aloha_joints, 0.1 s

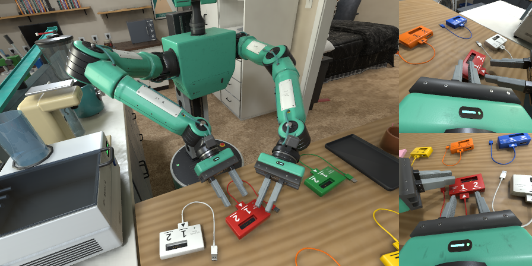R joints -59 136 37 104 27 -36 -75, 752 -306 31, 85 3 -53, 3 -100 -1, 46. L joints 95 -15 -127 33 10 25 -73, 816 -266 44, 37 -83 -42, -91 -41 -1, 14. Torso joints 521. Camera 1013 -509 483, -73 35 -59, 48 87 -9
[1.657, -0.258, -2.214, 0.575, 0.166, 0.433, -1.280, 0.13, -1.029, 2.382, 0.646, 1.811, 0.472, -0.620, -1.315, 0.42, 0.521]

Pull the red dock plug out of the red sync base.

[1.619, -0.268, -2.178, 0.540, 0.096, 0.433, -1.258, 0.13, -1.056, 2.393, 0.655, 1.781, 0.461, -0.608, -1.308, 0.42, 0.519]
